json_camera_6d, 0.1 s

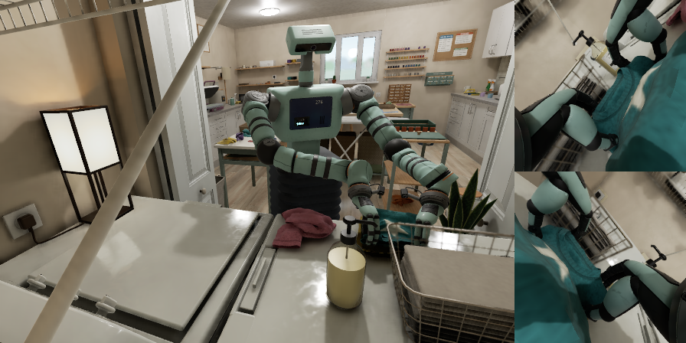R 304 183 682, -3 100 4, -10 3 -99, 39, tips 14 12 104, 18 64 105, 4 64 105. L 418 193 640, -11 99 5, 61 2 79, 40, tips 13 -11 104, 17 -64 105, 3 -63 105. Base. Camera 470, -6 -93 -35
{"right": {"position": [0.304, 0.183, 0.682], "rotation": [0.994, 0.034, -0.102, -0.103, 0.033, -0.994], "gripper": 0.039, "thumb": [0.014, 0.012, 0.104], "index": [0.018, 0.064, 0.105], "middle": [0.004, 0.064, 0.105]}, "left": {"position": [0.418, 0.193, 0.640], "rotation": [-0.787, -0.119, 0.605, 0.607, 0.025, 0.795], "gripper": 0.040, "thumb": [0.013, -0.011, 0.104], "index": [0.017, -0.064, 0.105], "middle": [0.003, -0.063, 0.105]}, "base": [0.000, 0.000, 0.000]}

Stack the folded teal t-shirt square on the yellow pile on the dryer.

{"right": {"position": [0.302, 0.186, 0.679], "rotation": [0.994, 0.043, -0.100, -0.100, -0.004, -0.995], "gripper": 0.041, "thumb": [0.013, 0.010, 0.104], "index": [0.018, 0.064, 0.105], "middle": [0.004, 0.063, 0.106]}, "left": {"position": [0.417, 0.194, 0.636], "rotation": [-0.788, -0.108, 0.607, 0.604, 0.061, 0.795], "gripper": 0.025, "thumb": [0.013, -0.024, 0.103], "index": [0.017, -0.058, 0.104], "middle": [0.003, -0.059, 0.104]}, "base": [0.000, 0.000, 0.000]}
